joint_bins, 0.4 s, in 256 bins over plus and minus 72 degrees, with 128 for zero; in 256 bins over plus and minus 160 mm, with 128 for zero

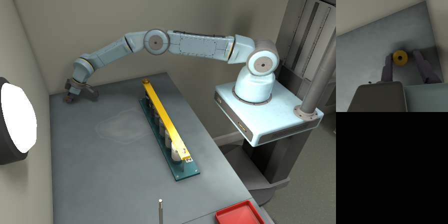R joints 31 80 17 39 -17 36 -29, 805 -318 16, 54 -7 -84, -12 -99 1, 42. Torso joints 502. Camera 710 698 736, -27 -71 -65, -94 35 0

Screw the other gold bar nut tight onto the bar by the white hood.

128 128 128 128 128 128 128 88 128
